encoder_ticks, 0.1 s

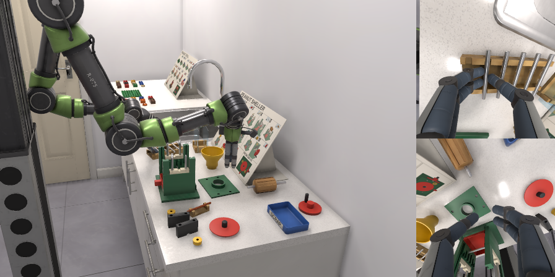R joints 2 14 92 36 -89 117, 578 -169 151, 0 0 -100, -41 -91 0, 24, tips 0 -21 145, 12 20 147, -12 20 147. L joints 2 -25 108 -15 -35 -161, 401 254 29, 17 4 -98, 96 22 17, 5, tips 0 12 145, 12 -11 146, -12 -10 147. Torso joints 839. Base. Camera 124 -1182 709, 31 86 -39, 94 -33 3
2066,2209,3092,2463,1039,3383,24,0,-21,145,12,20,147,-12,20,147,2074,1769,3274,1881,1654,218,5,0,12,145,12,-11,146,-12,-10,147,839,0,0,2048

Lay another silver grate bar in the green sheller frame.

2066,2209,3092,2463,1039,3383,24,0,-20,145,12,20,147,-12,20,147,2074,1769,3274,1881,1654,218,0,0,6,143,12,-9,145,-12,-7,145,839,0,0,2048
